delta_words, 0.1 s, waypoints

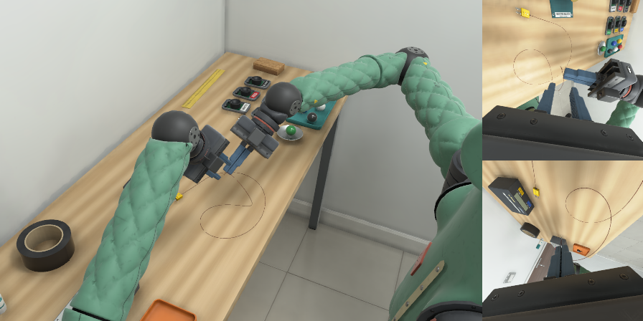R -2 690 850, -60 63 -50, 80 53 -29, 1. L -22 650 801, 39 78 50, 60 -62 51, 29. Camera 834, 2 62 79, 100 -4 0

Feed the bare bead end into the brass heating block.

R right 1 open 3 L right 3 down 6 away 4 tipaway 0
